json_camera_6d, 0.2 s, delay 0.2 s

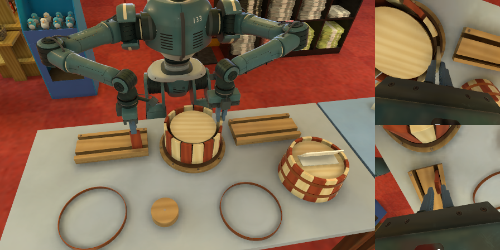R -198 11 971, -1 71 71, 16 70 -70, 19. L 125 -28 1004, -1 71 70, 99 -11 12, 10. Base. Camera 830, 1 -71 -70
{"right": {"position": [-0.198, 0.011, 0.971], "rotation": [0.987, -0.105, 0.126, 0.163, 0.698, -0.697], "gripper": 0.019}, "left": {"position": [0.125, -0.028, 1.004], "rotation": [-0.165, -0.696, 0.698, 0.986, -0.108, 0.125], "gripper": 0.010}, "base": [0.000, 0.000, 0.000]}

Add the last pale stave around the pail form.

{"right": {"position": [-0.198, 0.021, 0.980], "rotation": [0.987, -0.104, 0.125, 0.162, 0.698, -0.698], "gripper": 0.019}, "left": {"position": [0.126, -0.017, 1.013], "rotation": [-0.148, -0.694, 0.704, 0.989, -0.091, 0.117], "gripper": 0.000}, "base": [0.000, 0.000, 0.000]}
